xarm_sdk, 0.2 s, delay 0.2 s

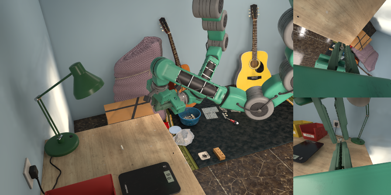R 357 -144 1054, 100 3 1, 2 -93 38, 3. L 349 -139 1067, 2 -38 -93, 19 -91 37, 16. Base. Camera 757 773 1721, -32 -79 -52, -90 43 -9
right.set_servo_cartesian([356.9, -143.7, 1054.0, 88.7, -67.9, 92.9])
right.set_gripper_position(29)
left.set_servo_cartesian([349.2, -139.2, 1067.2, 158.1, 2.9, 10.9])
left.set_gripper_position(134)
base.move(0.0, 0.0, 0.0)

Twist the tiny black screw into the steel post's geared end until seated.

right.set_servo_cartesian([357.0, -143.5, 1054.5, 88.6, -68.0, 93.0])
right.set_gripper_position(4)
left.set_servo_cartesian([347.0, -118.8, 1083.3, 160.0, 2.7, 11.0])
base.move(0.0, 0.2, 0.0)
